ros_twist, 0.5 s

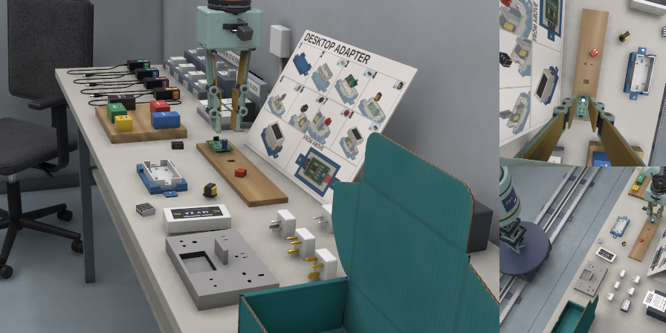R 975 248 88, 0 0 -100, -100 1 0, 30. Camera 493 -1105 525, 35 87 -35, 93 -36 4

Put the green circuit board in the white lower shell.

twist: {linear: {x: -0.002, y: 0.003, z: -0.027}, angular: {x: 0.00, y: 0.00, z: 0.00}}
gripper: {position: 0.030}
